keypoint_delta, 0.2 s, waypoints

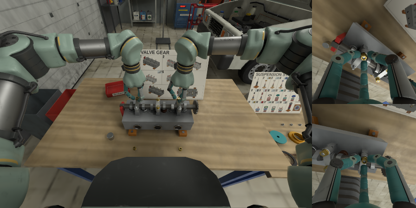R 109 399 399, 0 100 0, 94 0 -33, 20, tips 0 -18 147, 16 9 146, -16 9 146. L -90 400 403, 0 100 0, 41 0 91, 21, tips 0 18 147, 16 -9 147, -16 -9 147. Base. Head 0 48. Camera 1417, 0 75 67, 100 0 0

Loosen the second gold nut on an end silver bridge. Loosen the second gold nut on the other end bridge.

R500500500517501517483501486t500500500i500500500m500500500 L500500500522499487478500514t500499500i500500500m501500500 B500500500 E500499
